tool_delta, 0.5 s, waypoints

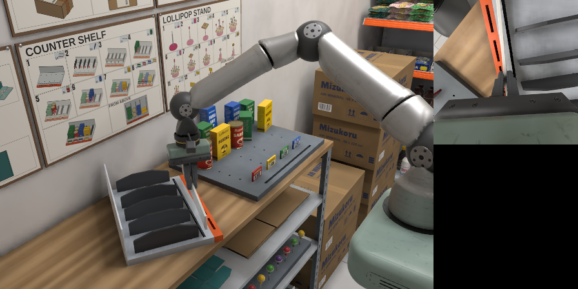R -89 612 965, 3 99 -10, -96 0 -26, 5. Base. Camera 688, -1 45 89, 100 3 0

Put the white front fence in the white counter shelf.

R498520511501500490495 B500500500
